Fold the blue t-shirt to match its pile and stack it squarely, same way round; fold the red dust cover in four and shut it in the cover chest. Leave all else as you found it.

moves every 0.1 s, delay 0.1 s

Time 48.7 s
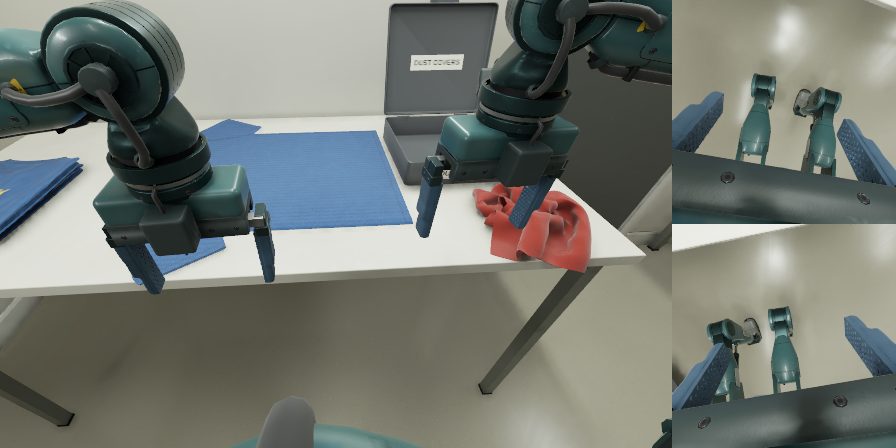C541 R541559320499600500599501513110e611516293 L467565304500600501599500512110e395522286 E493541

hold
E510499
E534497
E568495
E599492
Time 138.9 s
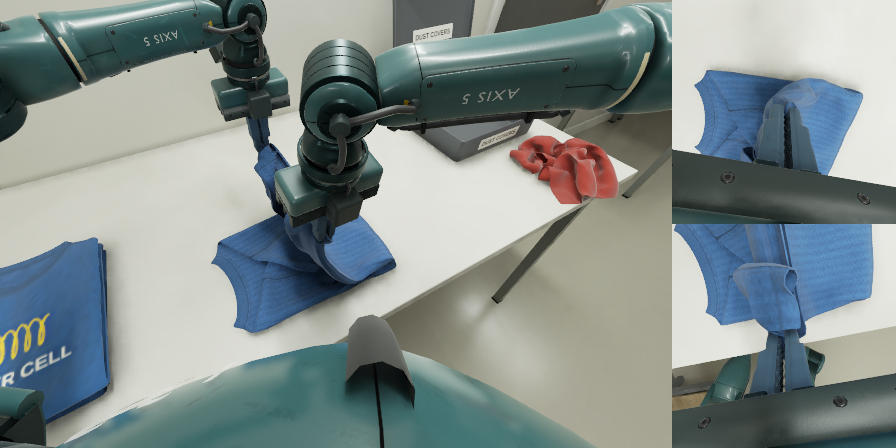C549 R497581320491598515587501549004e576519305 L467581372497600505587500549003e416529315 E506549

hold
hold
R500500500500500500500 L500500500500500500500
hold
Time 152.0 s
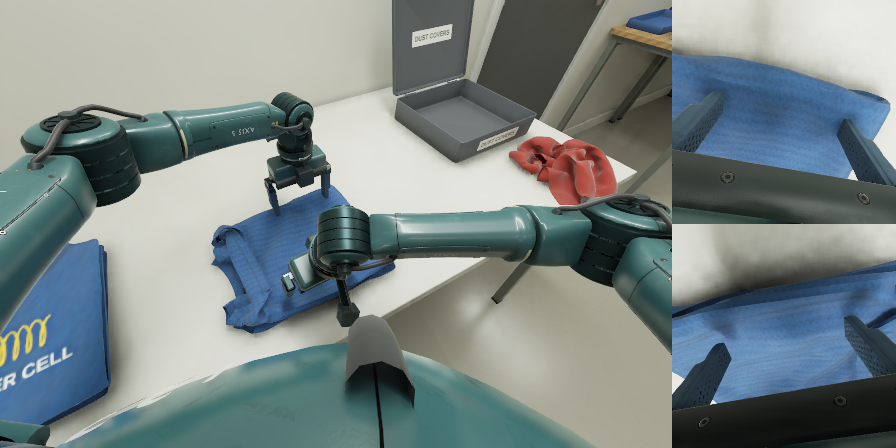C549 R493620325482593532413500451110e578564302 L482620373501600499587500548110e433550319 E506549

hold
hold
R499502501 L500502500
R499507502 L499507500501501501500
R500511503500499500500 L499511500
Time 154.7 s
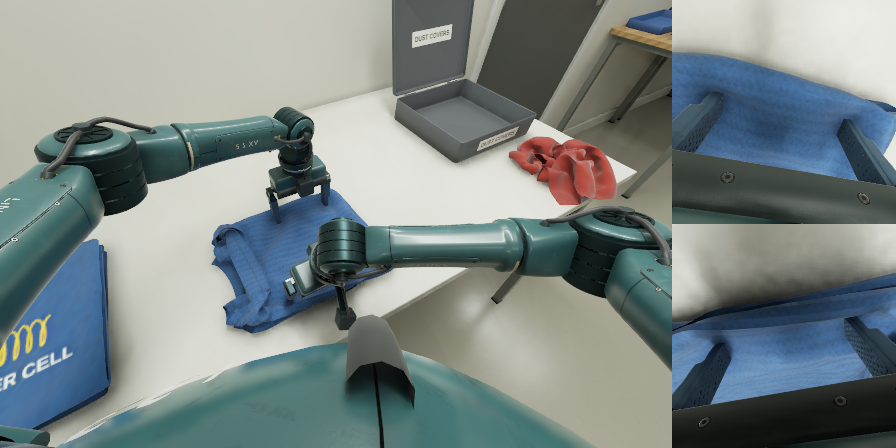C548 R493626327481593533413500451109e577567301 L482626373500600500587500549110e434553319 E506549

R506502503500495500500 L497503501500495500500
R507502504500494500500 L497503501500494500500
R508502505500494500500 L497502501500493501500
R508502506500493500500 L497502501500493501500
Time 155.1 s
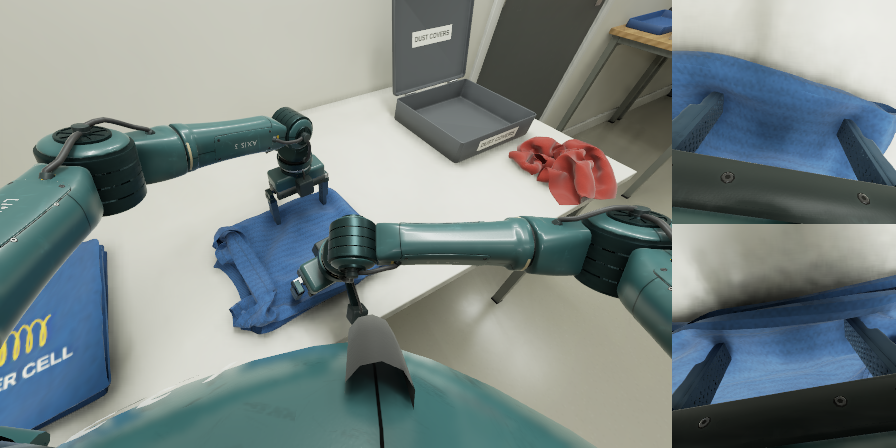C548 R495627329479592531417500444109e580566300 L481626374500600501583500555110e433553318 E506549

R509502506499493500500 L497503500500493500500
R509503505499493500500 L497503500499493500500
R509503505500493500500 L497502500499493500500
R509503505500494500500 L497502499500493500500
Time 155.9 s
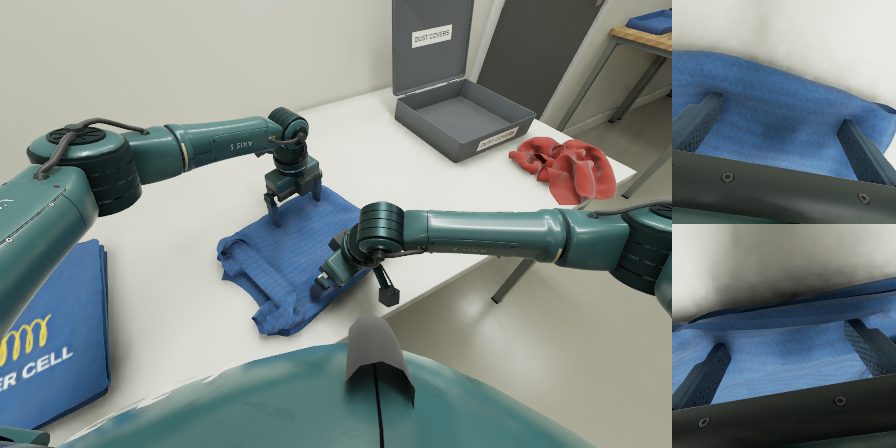C548 R502627333473592527431500428109e588563299 L479626374500600501571500571110e432553318 E506549

R509504505499494500500 L498503498499493500500
R509504505499494500500 L498503497499493500500
R509504505500493499500 L498503497500492500500
R509504505500493499500 L498503497500492500500
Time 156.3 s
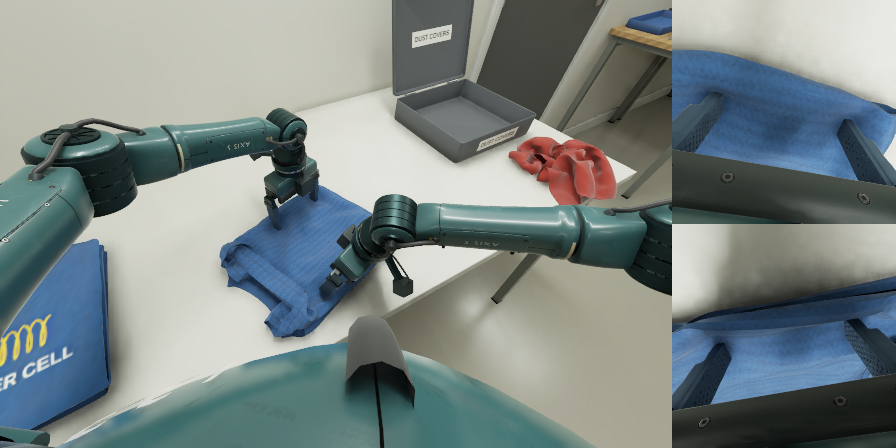C548 R505627335470592524438500422109e591562298 L478627373500600501563500578110e431553318 E506549

R509504505499493500500 L499503497499493500500
R510505505499493500500 L499503496499493500500
R509505504499493500500 L499503496500493500500
R507505503499495499500 L499503496500495500500
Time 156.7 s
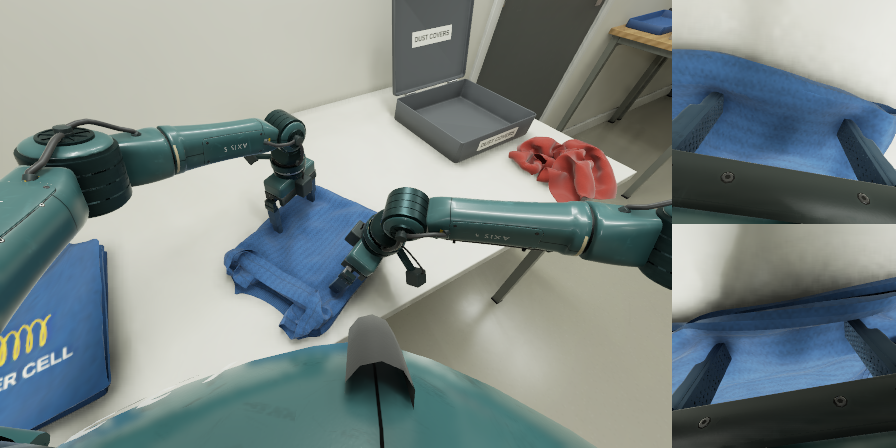C548 R509627336468592521447500415109e594560297 L478626371500600501554500584110e429553318 E506549

R506505503499497499500 L500503497499496500500
hold
hold
hold
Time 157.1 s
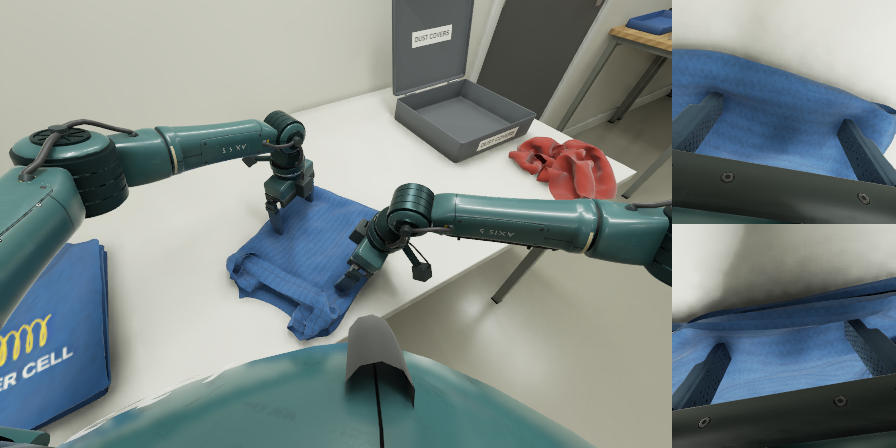C548 R510627337467592519450500413109e595559297 L478627371500600500551500586110e428553318 E506549

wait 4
R503504501499499500500 L500503499500499500500
R505504501499497500500 L500503498500497500500
R507505502499496499500 L500503497499495500500
R508505503499495499500 L500503496499494500500
R509505504499494500500 L500503495500494500500
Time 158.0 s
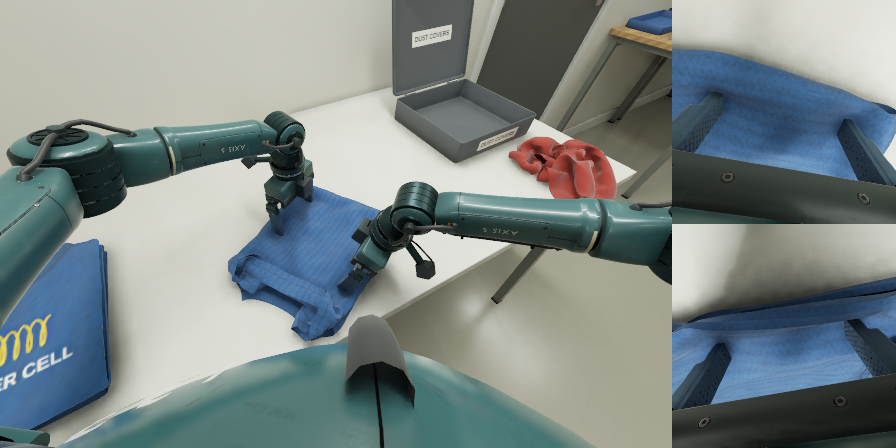C548 R511627338466592518453500411109e596559296 L478626370500600500547500588110e428553318 E506549

R509505504499493500500 L500503494500493500500
R509505504499493499500 L500503494499493500500
R509505504499493499500 L500503494499493500500
R509506504499493500500 L501503493500493500500
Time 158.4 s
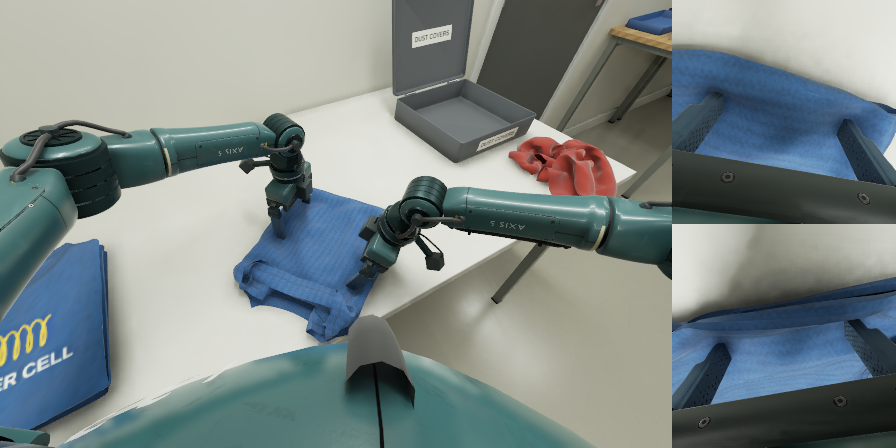C548 R514627339465592515462500407109e597558295 L478626368500600500539500592110e426553317 E506549

R509505504499493500500 L501504493500493500500
R509506503499493499500 L502504493499492500500
R509506503499493499500 L502503492499492500500
R510506503499493499500 L501503492499493500500
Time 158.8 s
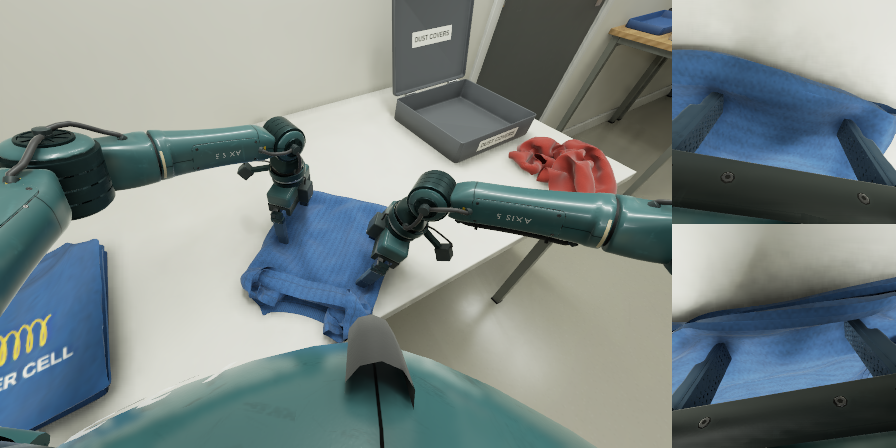C548 R517627341463592511473501404109e599558295 L478627366500600501528500596110e424553317 E506549

R510506504499493499500 L501504492500493500500
R509506503499493499500 L502504492500493500500
R509506503499493499500 L503503491499493500500
R509506503499493499500 L503503491499493500500
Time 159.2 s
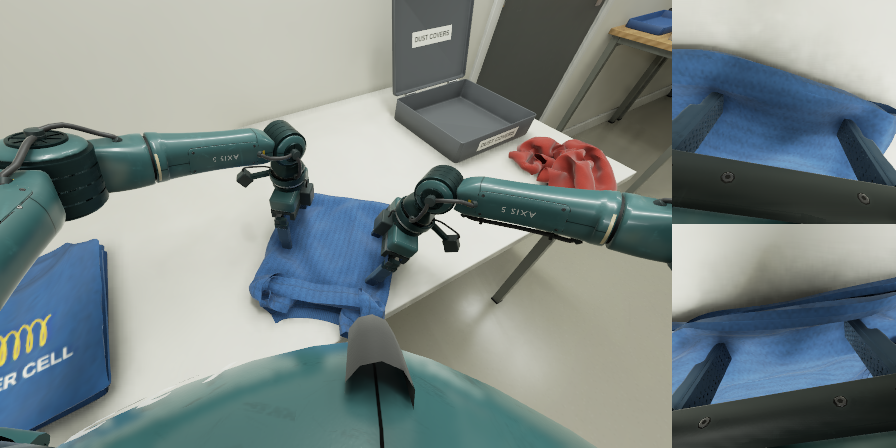C548 R521627342462592507483501401109e599558294 L479627362500600501518499598110e423553316 E506549

R509506503499493499500 L503504491499493500500
R509506502499493499500 L503504491500493500500
R509506502499493500500 L503503491500493500500
R509506502499493499500 L503503490499493500500
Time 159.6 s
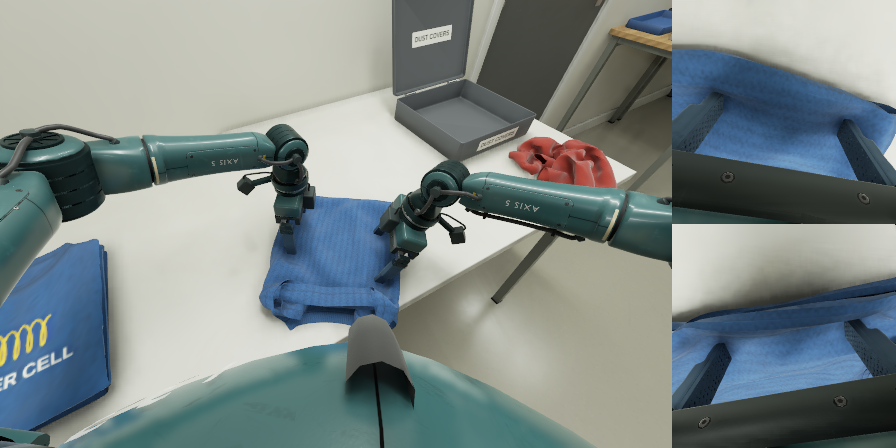C548 R523627343462592503494501400109e600558294 L480627359500600501508499600110e422553316 E506549

R509507502499493499500 L504504490499493500500
R509507502499493499500 L504503490500493500500
R509506501499493499500 L504503490500493500500
R508506501499493499500 L505504489499492500500
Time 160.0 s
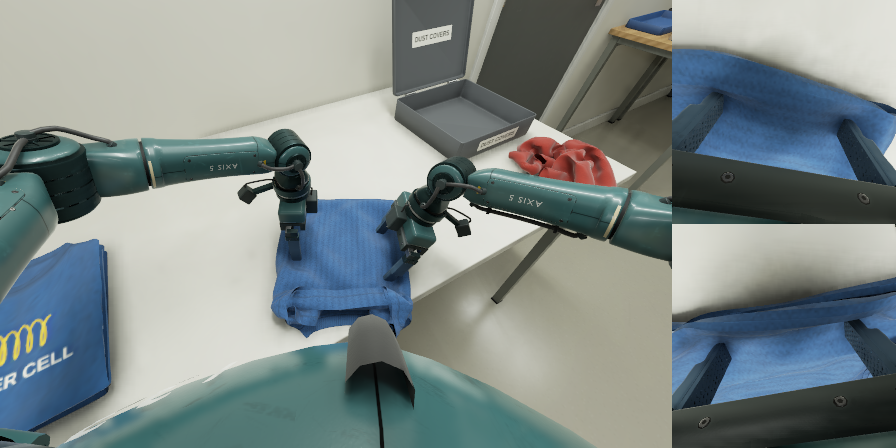C548 R526627344461592499504501400109e600558294 L481627355500600500497500600110e420553315 E506549

R508507501499493499500 L505503489499492500500
R508507501499493499500 L505503489500493500500
R509506501499493499500 L505503489500493500500
R509506500499493499500 L505503489499493500500
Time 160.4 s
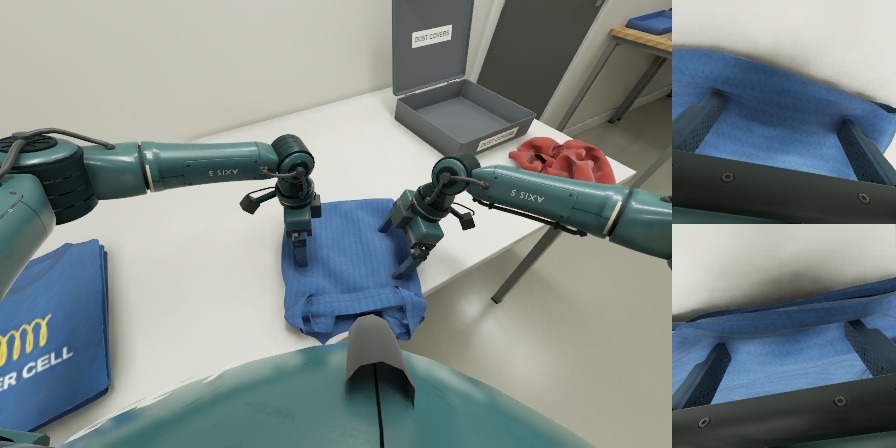C548 R530626345462592495516501401109e600558294 L483627350499600500485499599110e420554315 E506549

R508507500499493499500 L506503489499493500500
R508507500499493499500 L506503489500493500500
R508506500499493499500 L506503488500493500500
R508506500499493498500 L506503488500493500500
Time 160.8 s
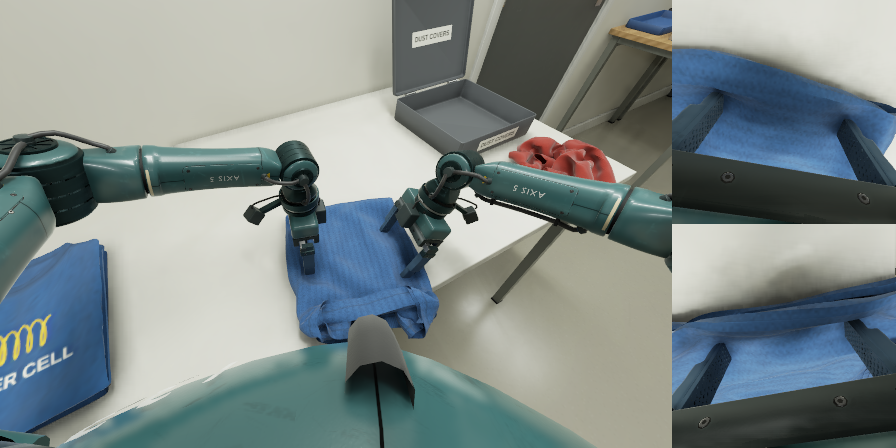C548 R532626346462592491526501404109e599558294 L486627346499600500475499597110e420554315 E506549

R508506500499493499500 L507503488499493500500
R508506499499493499500 L507503487499493500500
R508506499499493499500 L507503487500493500500
R508506499499493499500 L508503487500493500500
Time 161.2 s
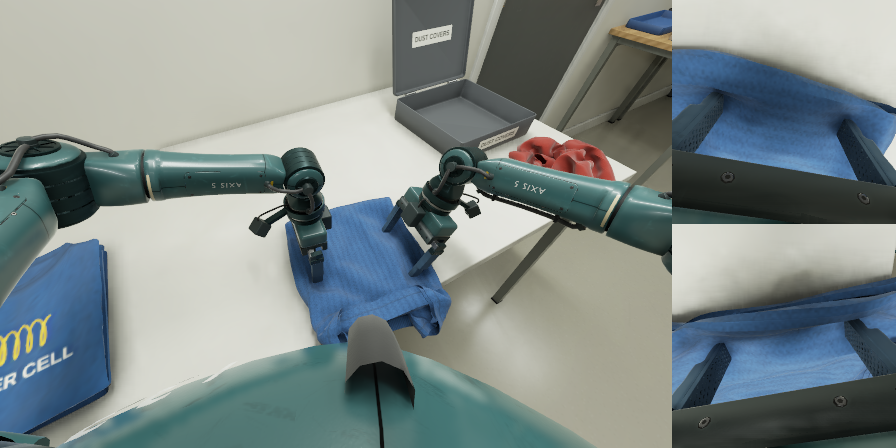C548 R534626346463592488535501406110e599558295 L488627341500600500466500594110e420555315 E506549

R508506498499493499500 L508503488499493500500
R507506498499494499500 L508503488499494500500
R506505498499495499500 L507503490500495500500
R505505499499496498500 L505503492500496500500
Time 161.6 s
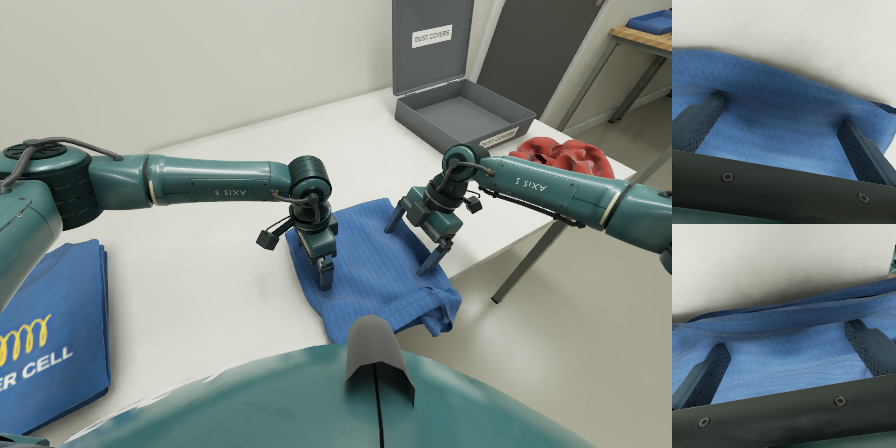C548 R537626345465592484544501410110e598558295 L491627336500600500457500590110e421556315 E506549

R504505499500496499500 L504502494500497500500
R503505499 L503502496
R503505499499499499500
R502505499 L500503499
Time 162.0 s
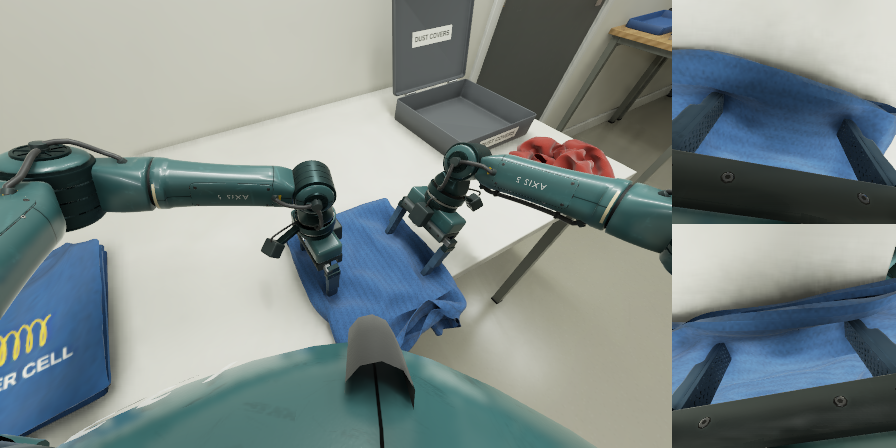C548 R538626345466592483549502413109e598558295 L492627334500600500453500588110e422556315 E506549

hold
hold
hold
hold
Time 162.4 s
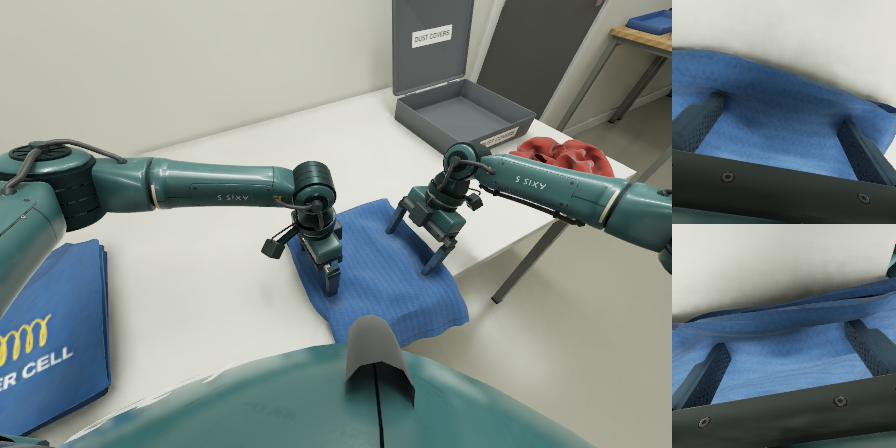C548 R538626345466592482549501413110e598558295 L492627334500600500453500588110e422556315 E506549

hold
hold
hold
hold
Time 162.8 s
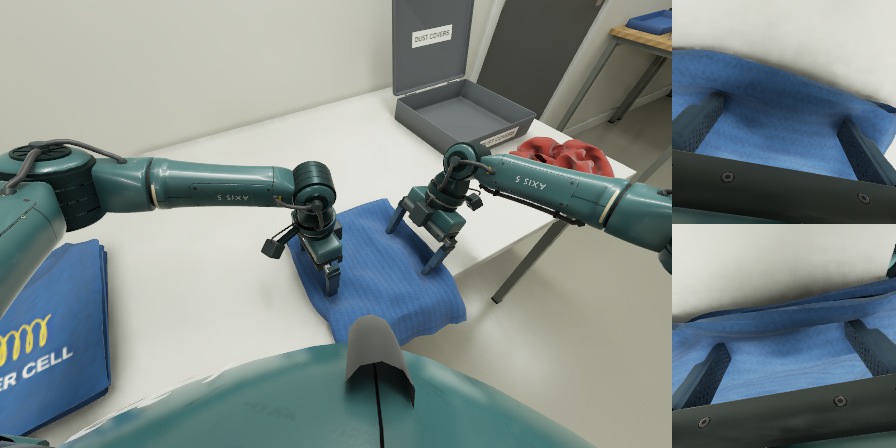C548 R538626345466592482549501413110e598558295 L492627334500600500453500588110e422556315 E506549

hold
hold
B500499501
R501505499499501499500 L500503500 B500497502
